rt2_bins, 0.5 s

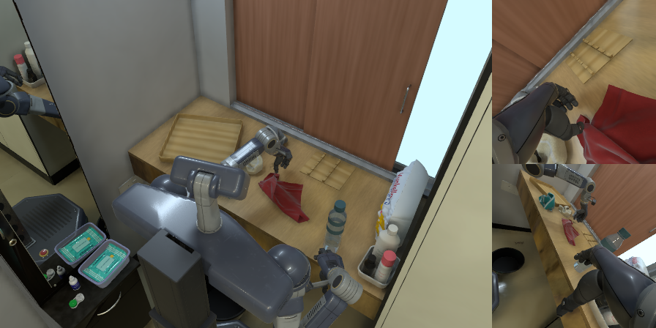R 293 -231 932, 15 15 -98, 71 67 21, 96, tips 15 -12 123, 21 105 125, 4 106 125, -13 107 122, -28 104 102. L 675 181 863, -13 2 -99, -99 11 13, 34, tips 15 -22 124, 21 -71 125, 4 -71 126, -13 -72 122, -27 -74 109. Base. Camera -453 -498 2235, 55 43 -72, 60 -80 -1

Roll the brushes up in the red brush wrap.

0 128 128 128 128 128 128 0 128 128 128 128 128 128 128 128 128 128 128 128 128 128 128 99 100 150 125 111 121 43 128 141 128 128 114 128 128 115 128 128 114 128 127 115 126 128 128 128
